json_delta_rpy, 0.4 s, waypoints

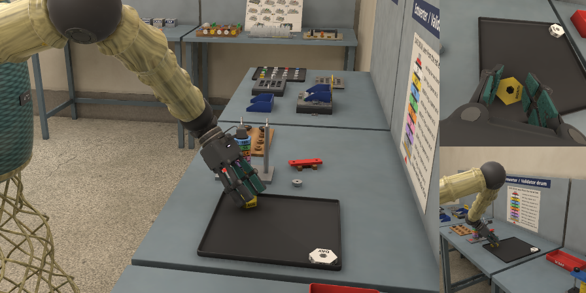R 785 -138 43, 59 -33 -74, -49 -87 0, 47. Base. Camera 799 -1257 591, -7 93 -36, 100 7 -1

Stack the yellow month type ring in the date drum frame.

{"arm": {"position": {"x": -6.7, "y": 51.9, "z": 83.9}, "rotation": {"roll": -0.1, "pitch": 0.0, "yaw": 16.2}, "grip": 0.33}}
